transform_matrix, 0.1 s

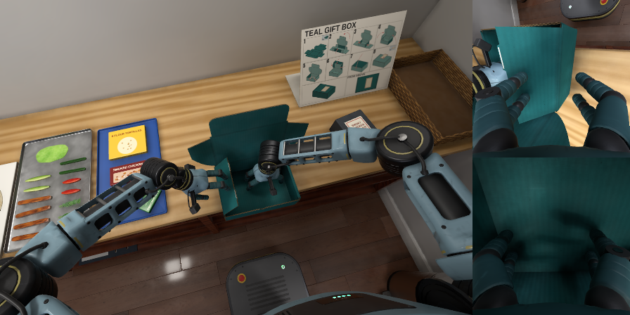R 466 -45 875, 0 0 -100, 2 100 0, 108, tips 19 -62 131, 19 62 131, -19 62 131, -19 -63 131. L 444 133 993, -1 -50 -86, 1 86 -51, 67, tips 19 42 131, 19 -41 131, -19 -42 131, -19 42 131. Base. Camera 215 104 1681, 41 -8 -91, -23 -97 -2
right matrix: -1.000 0.017 0.002 0.466 0.017 1.000 0.000 -0.045 -0.002 0.000 -1.000 0.875; gripper: 0.108; thumb: 0.019 -0.062 0.131; index: 0.019 0.062 0.131; middle: -0.019 0.062 0.131; ring: -0.019 -0.063 0.131
left matrix: -1.000 0.012 -0.011 0.444 0.016 0.863 -0.505 0.133 0.003 -0.505 -0.863 0.993; gripper: 0.067; thumb: 0.019 0.042 0.131; index: 0.019 -0.041 0.131; middle: -0.019 -0.042 0.131; ring: -0.019 0.042 0.131
base: 0.000 0.000 0.000

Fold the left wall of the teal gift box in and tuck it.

right matrix: -1.000 0.018 -0.003 0.465 0.018 1.000 0.003 -0.046 0.003 0.002 -1.000 0.867; gripper: 0.093; thumb: 0.019 -0.059 0.132; index: 0.019 0.059 0.133; middle: -0.019 0.060 0.132; ring: -0.019 -0.059 0.132
left matrix: -1.000 0.014 -0.008 0.444 0.015 0.936 -0.351 0.111 0.003 -0.351 -0.936 0.980; gripper: 0.068; index: 0.019 -0.042 0.131; middle: -0.019 -0.044 0.131
